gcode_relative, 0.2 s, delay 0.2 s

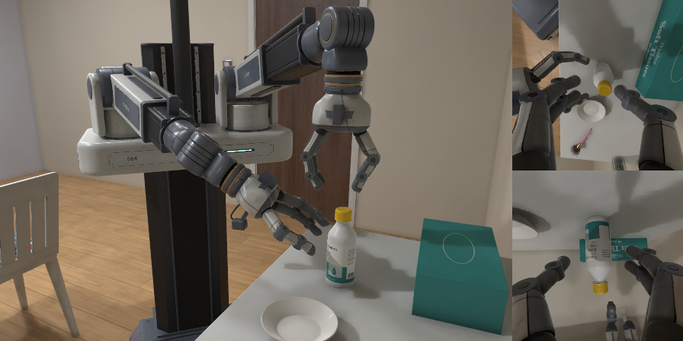R 625 130 84, 48 70 -53, -82 57 0, 76, tips 0 -47 145, 12 46 147, -12 46 146. L 627 173 178, 0 0 -100, 62 79 0, 46, tips 0 32 145, 12 -31 147, -12 -31 146. Camera 1213 -144 377, -92 27 -27, 29 96 -1

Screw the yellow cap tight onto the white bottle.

T1 G91 G1 X-8.6 Y-12.2 Z4.5 A0.0 B0.0 C0.0 S76.4
T2 G91 G1 X-9.9 Y0.2 Z1.4 A0.0 B0.0 C0.0 S45.8
